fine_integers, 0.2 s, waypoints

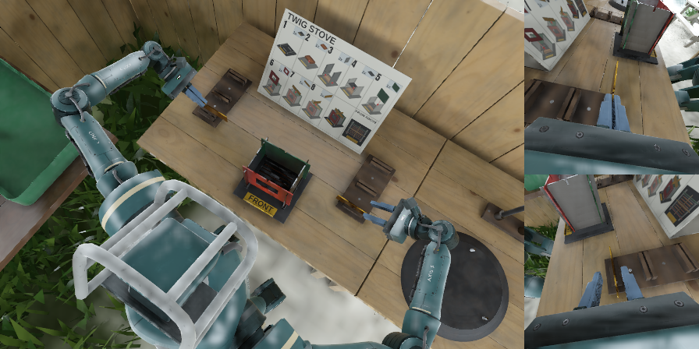R 527 -155 90, -18 75 -63, 97 24 0, 34. L 379 457 85, 20 -80 -56, -97 -24 -1, 2. Base. Camera 131 -109 1122, 21 23 -95, 75 -66 1
52707,-15459,9042,-14571,-18536,-6890,3382,37887,45656,8455,18608,-14600,9861,245,0,0,0

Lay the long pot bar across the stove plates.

52687,-15478,9046,-14465,-18548,-6921,3382,37878,43214,13068,18559,-14659,9727,0,-5,16,1
